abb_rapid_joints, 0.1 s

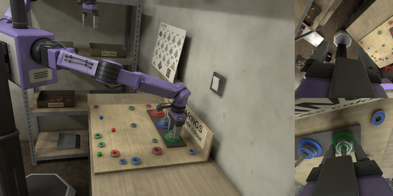R joints 90 83 68 56 -53 -86 32, 401 -712 919, 0 0 -100, -59 -81 0, 59. L joints 150 7 48 69 12 -115 79, 492 50 1316, 0 0 -100, 0 -100 0, 94. Torso joints 819. Base. Camera -412 -1122 1481, 74 54 -40, 62 -78 11
T_ROB_R: MoveAbsJ [90.3,82.9,68.1,55.9,-52.6,-85.6,31.7], vmax, fine, tool0;
T_ROB_R: g_MoveTo 59.3;
T_ROB_L: MoveAbsJ [150.1,6.6,48.3,69.0,12.1,-115.0,78.9], vmax, fine, tool0;
T_ROB_L: g_MoveTo 94.0;
Set_torso [818.8];
Set_base [0.0,0.0,0.0];

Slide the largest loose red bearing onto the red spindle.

T_ROB_R: MoveAbsJ [93.1,90.0,69.1,66.1,-57.0,-87.4,36.5], vmax, fine, tool0;
T_ROB_L: MoveAbsJ [150.2,6.7,48.3,69.2,12.0,-114.9,78.9], vmax, fine, tool0;
